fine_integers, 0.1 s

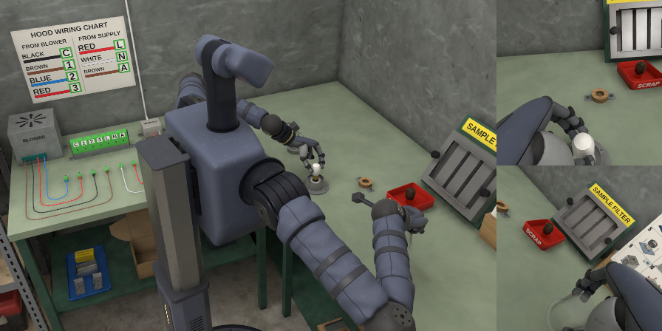R 452 -263 987, 19 4 -98, 96 20 19, 40, tips 16 18 124, 24 73 125, 7 73 125, -10 43 56, -22 42 51. L 484 175 944, 4 -54 -84, -100 -8 0, 24, tips 16 -26 124, 23 -65 125, 6 -65 125, -10 -41 56, -22 -41 51. Base. Camera -384 -891 1911, 40 71 -57, 86 -51 -3
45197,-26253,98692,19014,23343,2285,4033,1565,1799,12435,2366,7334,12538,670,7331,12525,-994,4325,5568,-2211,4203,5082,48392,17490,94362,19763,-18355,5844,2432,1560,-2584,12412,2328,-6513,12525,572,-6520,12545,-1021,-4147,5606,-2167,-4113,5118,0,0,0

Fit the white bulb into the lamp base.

45197,-26275,98707,19012,23340,2289,2576,1674,4007,11939,2287,6187,12340,631,6221,12221,-1004,4342,5556,-2175,4211,5088,48372,17393,94050,19760,-18348,5834,933,1753,-5331,11428,2185,-5215,12093,538,-5058,11934,-1011,-4343,5528,-2162,-4208,5038,-1,0,0
